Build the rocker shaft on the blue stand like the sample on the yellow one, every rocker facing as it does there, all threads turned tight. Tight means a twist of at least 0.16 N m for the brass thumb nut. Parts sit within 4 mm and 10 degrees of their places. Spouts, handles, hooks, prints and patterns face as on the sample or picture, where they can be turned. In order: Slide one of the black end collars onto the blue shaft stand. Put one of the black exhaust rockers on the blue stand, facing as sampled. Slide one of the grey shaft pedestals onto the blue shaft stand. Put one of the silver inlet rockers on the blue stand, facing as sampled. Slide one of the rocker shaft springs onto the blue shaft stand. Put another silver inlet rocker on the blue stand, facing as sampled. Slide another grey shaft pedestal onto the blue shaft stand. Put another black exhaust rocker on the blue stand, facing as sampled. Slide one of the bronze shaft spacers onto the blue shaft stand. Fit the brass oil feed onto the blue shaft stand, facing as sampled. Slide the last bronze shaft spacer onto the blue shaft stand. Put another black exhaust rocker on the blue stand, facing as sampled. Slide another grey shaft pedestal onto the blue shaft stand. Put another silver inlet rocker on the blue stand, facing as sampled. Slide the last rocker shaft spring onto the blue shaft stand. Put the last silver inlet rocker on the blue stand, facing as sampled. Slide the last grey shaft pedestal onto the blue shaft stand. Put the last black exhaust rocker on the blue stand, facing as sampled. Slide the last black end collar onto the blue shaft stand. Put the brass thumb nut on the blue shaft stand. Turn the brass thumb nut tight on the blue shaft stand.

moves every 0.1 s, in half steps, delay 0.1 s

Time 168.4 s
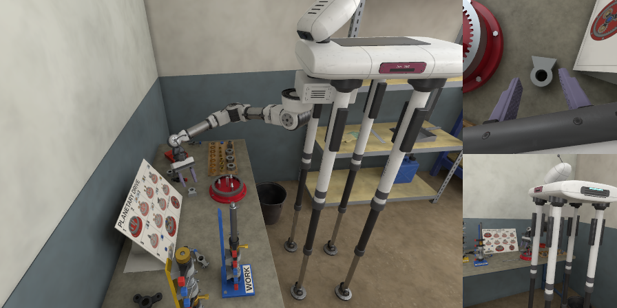C533 R444702487532584456418501442052e503634556

R501538495
R501526497
R501516502
R501508502
hold
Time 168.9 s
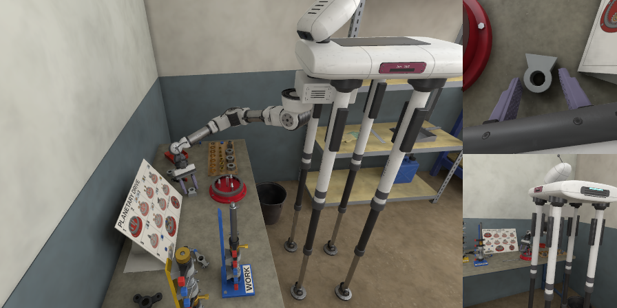C533 R445710486532584456419500442052e503637555

hold
R500500500501500502473
hold
hold
hold
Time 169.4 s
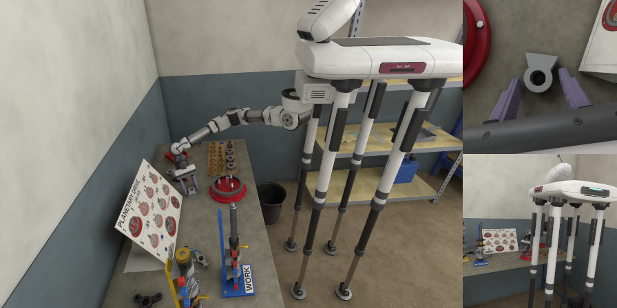C533 R445710487531585457418500442047e503637555

hold
hold
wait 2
R500490500
R500480500501502497500
R502464496
